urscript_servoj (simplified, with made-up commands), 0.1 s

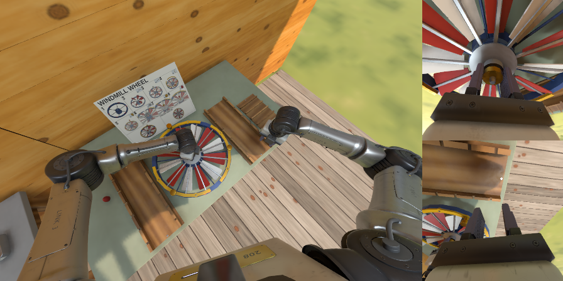R joints 29 62 -47 123 -118 91 99, 383 -322 193, 0 0 -100, -76 -66 -1, 37. L joints 67 19 -104 96 66 -73 -34, 435 29 103, -1 1 -100, 89 -45 -1, 34. Torso joints 484. Base. Head -15 69. Camera 214 -14 801, 35 -9 -93, -26 -97 0
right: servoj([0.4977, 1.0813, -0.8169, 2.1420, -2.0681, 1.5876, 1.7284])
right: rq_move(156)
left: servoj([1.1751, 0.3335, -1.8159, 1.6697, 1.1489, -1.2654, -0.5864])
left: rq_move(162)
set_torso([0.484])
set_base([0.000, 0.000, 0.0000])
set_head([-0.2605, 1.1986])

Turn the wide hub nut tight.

right: servoj([0.4986, 1.0803, -0.8167, 2.1399, -2.0682, 1.5875, 1.7268])
left: servoj([1.2331, 0.3197, -1.8947, 1.6694, 1.1804, -1.1986, -1.0807])
left: rq_move(251)
set_base([0.000, 0.000, -0.0005])
